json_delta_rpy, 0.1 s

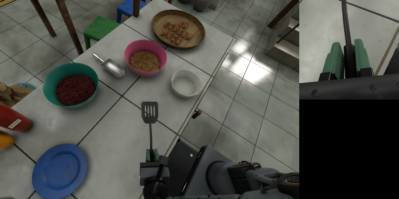R 395 117 105, 49 -70 -52, -81 -59 3, 20. Camera 436 210 696, 15 -43 -89, -82 -56 13

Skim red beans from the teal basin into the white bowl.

{"arm": {"position": {"x": 5.8, "y": -7.6, "z": 6.4}, "rotation": {"roll": 0.2, "pitch": 0.4, "yaw": 5.7}, "grip": 0.00}}
